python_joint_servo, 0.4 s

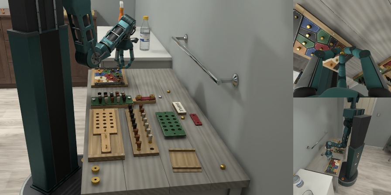R joints -79 3 118 32 -96 135, 86 339 88, 1 -1 -100, 71 -70 1, 11, tips 0 -13 152, 13 8 152, -12 7 152. Torso joints 656. Base. Camera 821 -853 576, -40 81 -43, 89 46 5
arm.servo_j([-1.386, 0.060, 2.064, 0.556, -1.677, 2.350])
arm.gripper.move(0.011)
arm.move_thumb(0.000, -0.013, 0.152)
arm.move_index(0.013, 0.008, 0.152)
arm.move_middle(-0.012, 0.007, 0.152)
torso.move(0.656)
base.move(0.000, 0.000, 0.000)

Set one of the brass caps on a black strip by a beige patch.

arm.servo_j([-1.725, 0.171, 1.915, 0.503, -1.583, 2.429])
arm.gripper.move(0.000)
arm.move_thumb(0.000, -0.006, 0.149)
arm.move_index(0.005, 0.002, 0.148)
arm.move_middle(-0.004, 0.003, 0.148)
